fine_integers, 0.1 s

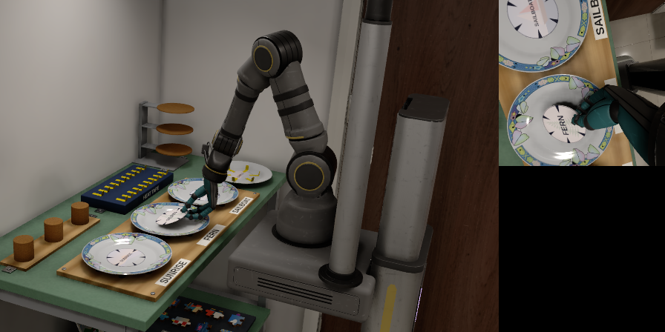R 395 -82 40, 72 39 -57, -51 -27 -82, 0, tips 13 35 105, 17 46 105, 4 45 105. Base. Camera -238 1326 731, 30 -89 -34, -94 -34 8
39469,-8168,3954,-19285,11530,-5979,0,1309,3518,10477,1744,4554,10515,397,4527,10519,0,0,0

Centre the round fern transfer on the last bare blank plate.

39479,-8059,3717,-19812,11841,-5690,2,1309,3668,10427,1794,4504,10465,397,4527,10469,-8,-6,0
